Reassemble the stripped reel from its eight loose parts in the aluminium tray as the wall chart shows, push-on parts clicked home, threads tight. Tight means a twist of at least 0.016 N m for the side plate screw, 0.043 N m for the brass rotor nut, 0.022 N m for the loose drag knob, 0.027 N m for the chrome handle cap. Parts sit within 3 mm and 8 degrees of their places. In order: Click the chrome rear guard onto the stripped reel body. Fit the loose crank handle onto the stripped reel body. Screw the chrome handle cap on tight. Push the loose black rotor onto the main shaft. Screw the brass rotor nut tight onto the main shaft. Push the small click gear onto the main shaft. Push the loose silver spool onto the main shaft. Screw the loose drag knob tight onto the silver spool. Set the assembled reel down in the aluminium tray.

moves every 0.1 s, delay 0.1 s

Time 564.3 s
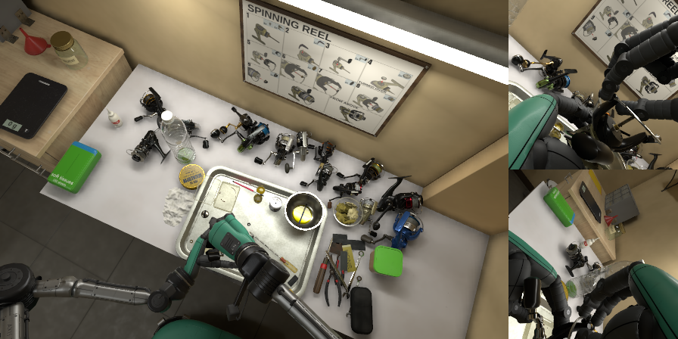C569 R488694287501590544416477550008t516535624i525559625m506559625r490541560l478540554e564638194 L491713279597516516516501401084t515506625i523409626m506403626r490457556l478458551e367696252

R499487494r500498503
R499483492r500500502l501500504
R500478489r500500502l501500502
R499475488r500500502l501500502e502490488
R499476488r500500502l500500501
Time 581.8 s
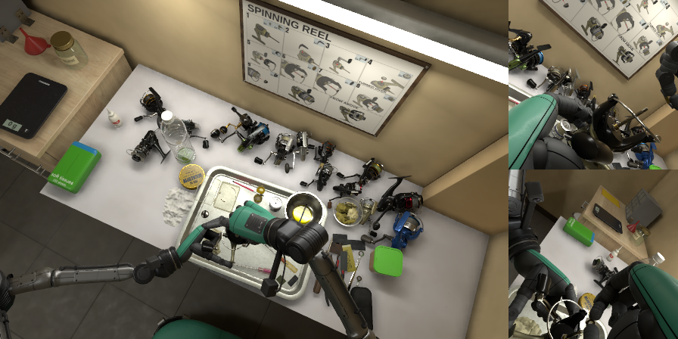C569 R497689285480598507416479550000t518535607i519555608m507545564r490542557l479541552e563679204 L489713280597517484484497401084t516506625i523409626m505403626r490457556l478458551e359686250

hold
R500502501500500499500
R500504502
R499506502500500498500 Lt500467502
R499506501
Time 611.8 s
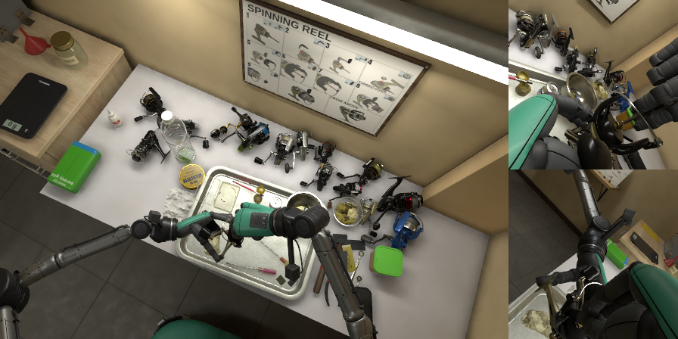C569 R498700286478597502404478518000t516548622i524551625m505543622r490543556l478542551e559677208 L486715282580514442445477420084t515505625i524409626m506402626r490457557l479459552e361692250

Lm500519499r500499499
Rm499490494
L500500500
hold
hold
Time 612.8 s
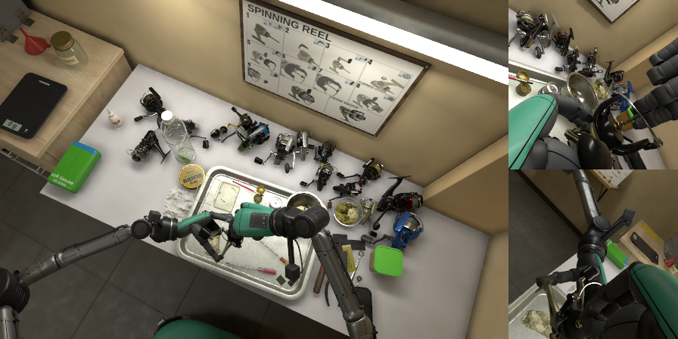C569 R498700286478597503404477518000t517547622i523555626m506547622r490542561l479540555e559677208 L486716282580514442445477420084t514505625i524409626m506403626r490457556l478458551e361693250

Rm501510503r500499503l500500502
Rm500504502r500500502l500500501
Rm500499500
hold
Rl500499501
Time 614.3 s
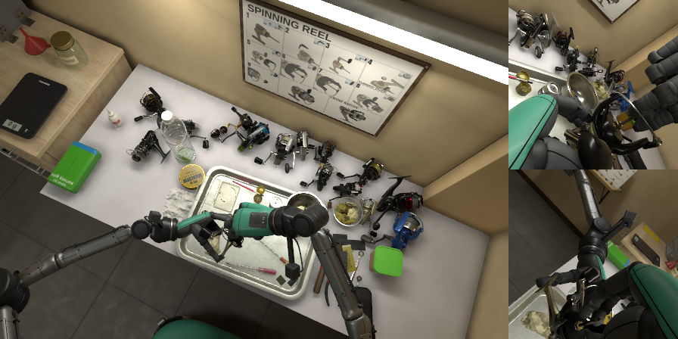C569 R497700286477597501404477514009t515535624i524558626m506559625r490540566l478539560e557677210 L486716282580514442445477420084t515505625i523409626m506403626r490457556l478458551e362692250

R497505501499496500500
R497506500
R498507499
R498507499
R499506499
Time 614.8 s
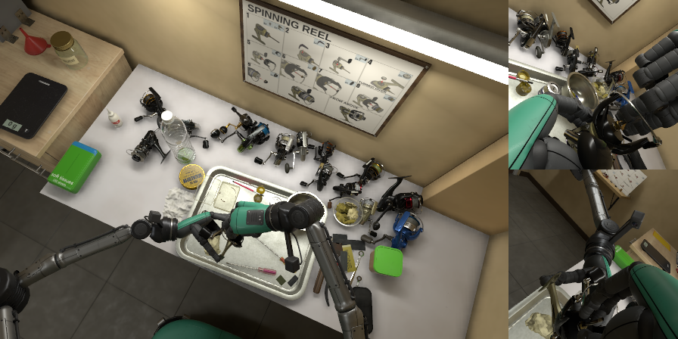C569 R496703286477597498403477510009t515535624i524558626m506559625r490540566l478539560e555678211 L486716282580514442445477420084t515505625i523409626m506403626r490457556l478458551e361692250

R499505500e502499499
R499504500m500501500
R499504500
Lt501459500
hold
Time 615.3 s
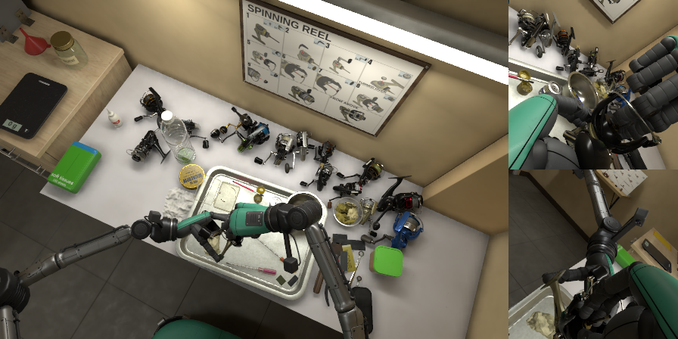C569 R495705287477597499403477510008t515535624i524558626m506558625r490540566l478539560e556678211 L486716282580514442446477419084t515505625i523408626m505402626r490457556l478458551e361693250

Ri500501500
hold
Ri499501499m499502501
R499502500501498499500
R499502500501494499500
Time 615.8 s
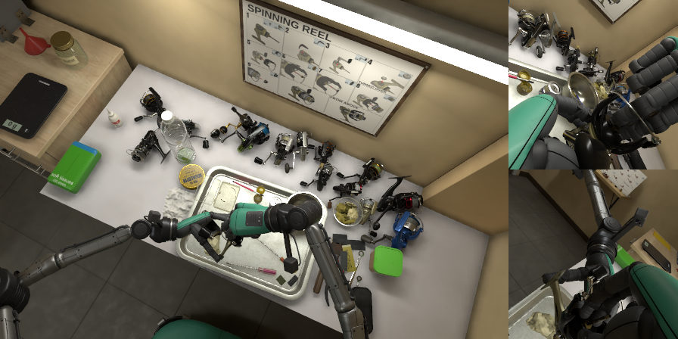C569 R495705287477597499403477510009t515535624i523559625m506558625r490540566l478539560e556678211 L486716282580513442446477419084t514505625i523408626m505402626r490457556l478458551e361693249

R499502500502491500500m500502501
R499502500502489500500
R499502500502489499500i501500501
R499501500502489499500
R498501500502489499500m501502501
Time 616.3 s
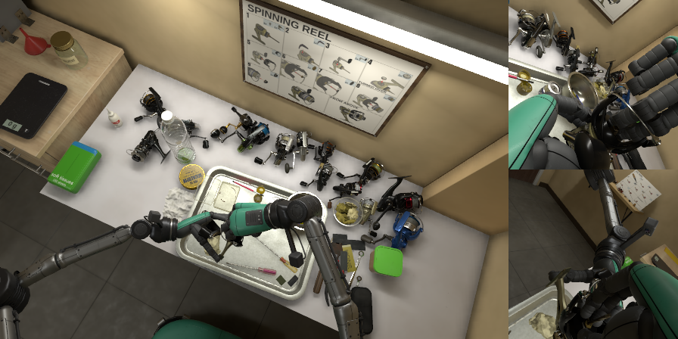C569 R495705287476597499403476493009t515535624i523559625m506558625r490540566l478539560e551678215 L486716282580513442445477420084t513505625i523408626m505402626r490457556l478458551e361693250

R498501500502489499500
R499501499502491499500
hold
Rm500503500 Lt505460500i500521500m500520499
hold
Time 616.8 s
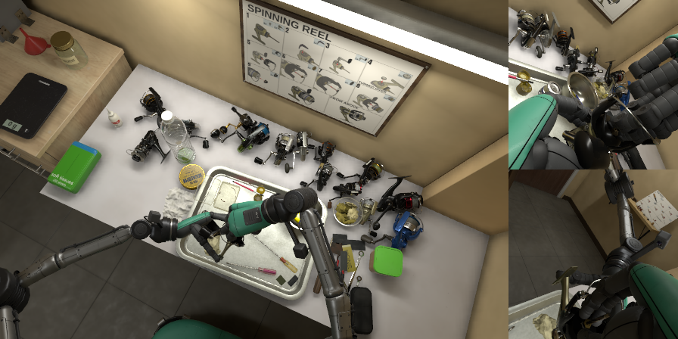C569 R495705287477597499405477480008t515535624i524558625m507559626r490540566l478539560e548677217 L486716282580514442445477420084t512505625i523409626m505402626r490457556l478458551e361693250

R499502500
Ri500502501
hold
hold
R499501499498507500500
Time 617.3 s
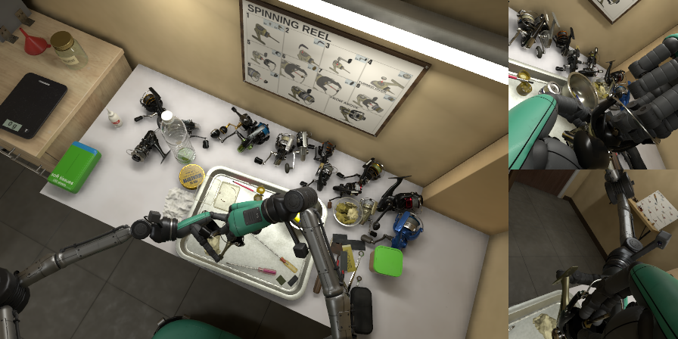C569 R495705287477597498405477480009t515535624i524558626m507560625r490540566l478539560e548677218 L486716282580514442445477419084t513505625i523408626m505402626r490457556l478458551e361693250

R499501499497514499500m500501501
R499501499496518499500
R499501498497519499500e517502487
R499501499496519500500
R499501499496518500500
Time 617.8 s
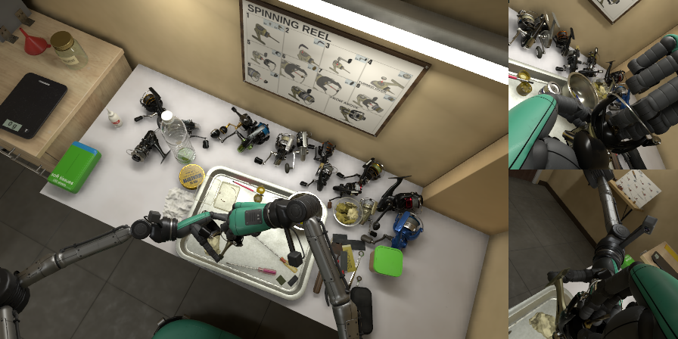C569 R495705287477597499403477505009t515535624i523558625m507559626r490540566l478539560e555678212 L486716282580514442445477419084t514504625i523408626m505402626r490457556l478458551e361693249

R499502499496517500500i501503500
R499502499497516499500m499501500
R499502499497516499500e512496489
R498502499496515500500i500503501
R498502499496515500500m500501500
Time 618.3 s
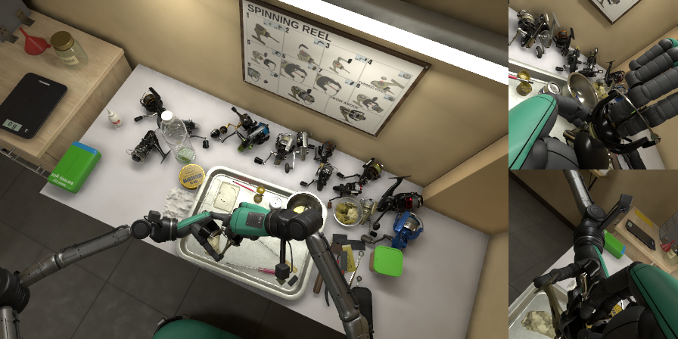C569 R496705287477597499408479534009t515535624i524559625m506559625r490540566l478539560e561678206 L486716282580513442445477419084t517504625i523408626m504402626r490457556l478458551e361693249

R498502499496515499500 Lt500461500i499523500
R499502499497515499500
R499501499497514499500
R499502499498510500500i501504501 Lt498461500i500523499
hold
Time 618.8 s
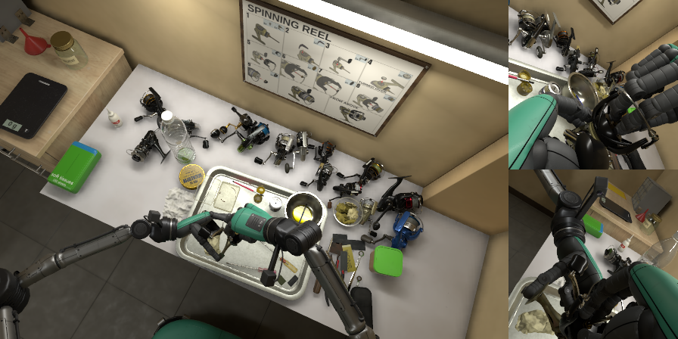C569 R495705287477597499419481556009t515535624i523558625m506559625r490540566l478539560e564677202 L486716282580513442446476419084t517504625i522408626m504402626r490457556l478458551e361693249

R498502500
hold
Lt497461500m502520499
R499499500500496499500i501503502m501502501
R500495501501488499500
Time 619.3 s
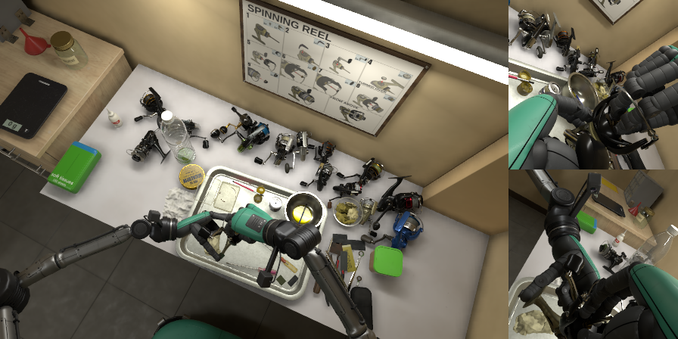C569 R495705287476597500420481558009t515535624i524559625m506559625r490540566l478539560e564677202 L486716282580513442446476419084t516504625i523408626m504402626r490457556l478458551e361693249

R500494501503479499500 Lt496461500
R500497501505471500500
R499499501507466500500i499498499e477500523
R499499501508464500500i499497498
R499498500508464500500m499501500 Lt502461500m500521499
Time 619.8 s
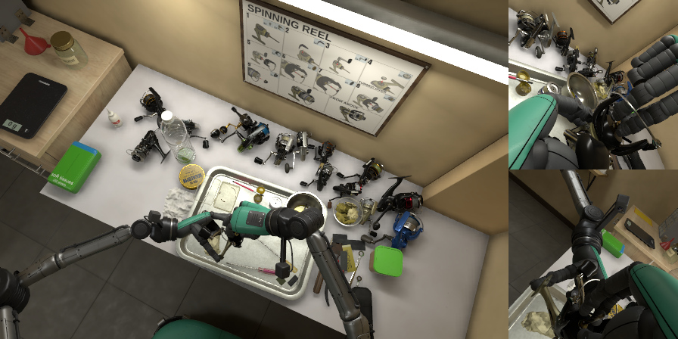C569 R496704287477597498404478517010t515535624i524560626m507559626r490540566l478539560e555677212 L486715282580513442445477419084t511504625i524409626m506402626r490457556l478458551e361693250

R499499500508464501500
R499499500508463501500 Lt505461501i499521500
R499499500508463500500m500499499
R499499500506471499500 Lt506460501
R499499499503484499500m500499500
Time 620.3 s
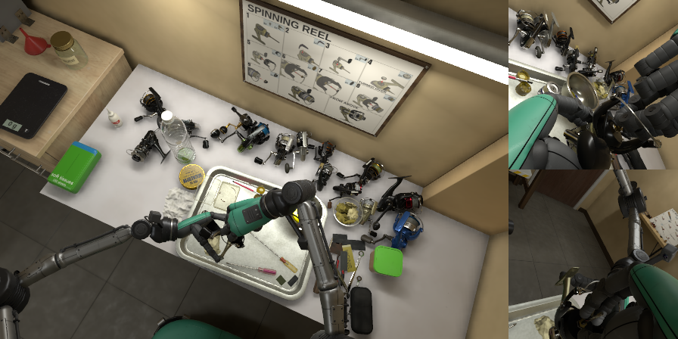C569 R495704287477597498413478456009t515535624i524559625m506559625r490540566l478539560e538673223 L486716282580514442445477420084t512505625i524409626m506402626r490457556l478458551e362693250

hold
hold
hold
R500501499501500500500
R500502498t500502500i500499500m500497500
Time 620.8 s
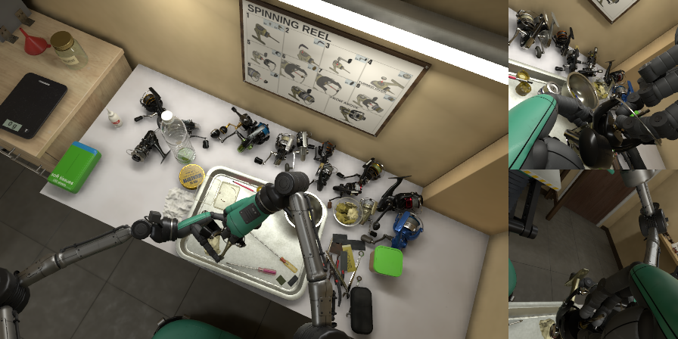C569 R495704287477597498417480448009t515535624i524559625m506559625r490540566l478539560e536673224 L486716282580514442445477420084t513505625i524409626m506402626r490457556l478458551e361693250

R500502498t500505500i500496500m500495500 Lt504460500i498521499m499520499
Rm500495500
Rt500505500i500496500m500495500
Rt500504500i500496500m500496500
Rt500501500i500496500
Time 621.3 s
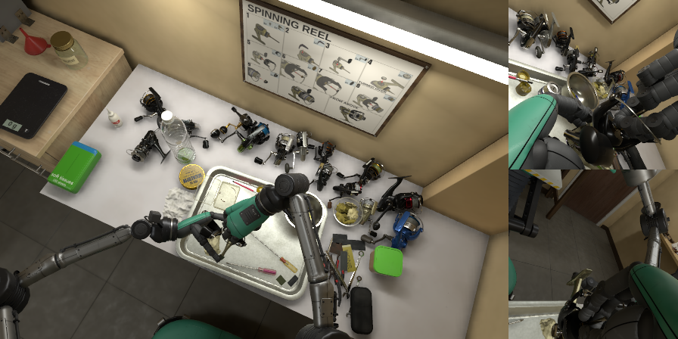C569 R495704286477597499417480448000t515539625i524555625m506553626r490540566l478539560e537673224 L486716282580514442445477420084t515505625i523409626m505402626r490457556l478458551e361693250

R500500499500502500500t500503499i499500500m500498499
R500500499498512500500t501508497i499499499m500497498r500500498l501501499e516502492
R500500499495524500500t501514495i499497498m500495497r500500497l501501497
R501499499493530500500t501514495i499496498m500494497
R501500499493532501500t501514495m499494497r500500497l501500497
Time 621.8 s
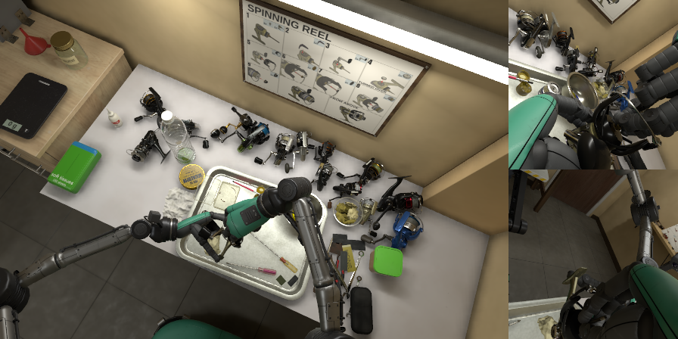C569 R495704287478598499408479467000t515542624i523552624m506551625r490540564l479540558e546676219 L486716282580514442445477420084t514505625i523409626m505403626r490457556l478458551e361692249

R500500499493532501500i499496498r500500497
R499500499493532500500l500500498e529504477
R499499499493531500500t501510496i499496499r500500497l500500498
R499499499493531500500t502512496i499496499l500500498
R499499499494531501500t502508497i500499500r500501497l500501498
